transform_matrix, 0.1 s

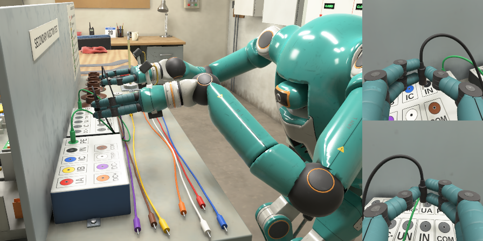R 664 -226 951, 99 12 -11, 12 -99 -1, 5, tips 0 -11 145, 12 11 147, -12 11 147. L 680 105 966, 97 -16 -18, -20 -95 -24, 4, tips 0 10 144, 12 -11 145, -12 -11 146. Base. Camera 667 805 1189, -22 -91 -34, -97 23 1
right matrix: 0.115 0.116 0.987 0.664 -0.002 -0.993 0.117 -0.226 0.993 -0.015 -0.114 0.951; gripper: 0.005; thumb: 0.000 -0.011 0.145; index: 0.012 0.011 0.147; middle: -0.012 0.011 0.147
left matrix: 0.134 -0.200 0.971 0.680 -0.271 -0.949 -0.159 0.105 0.953 -0.242 -0.181 0.966; gripper: 0.004; thumb: 0.000 0.010 0.144; index: 0.012 -0.011 0.145; middle: -0.012 -0.011 0.146
base: 0.000 0.000 0.000

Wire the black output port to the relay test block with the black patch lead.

right matrix: 0.111 0.117 0.987 0.671 -0.002 -0.993 0.118 -0.224 0.994 -0.015 -0.110 0.943; gripper: 0.000; thumb: 0.000 0.020 0.125; index: 0.012 -0.017 0.131; middle: -0.012 -0.017 0.131
left matrix: 0.095 -0.134 0.986 0.699 -0.174 -0.978 -0.116 0.103 0.980 -0.160 -0.116 0.966; gripper: 0.000; thumb: 0.000 -0.020 0.125; index: 0.012 0.014 0.133; middle: -0.012 0.014 0.133
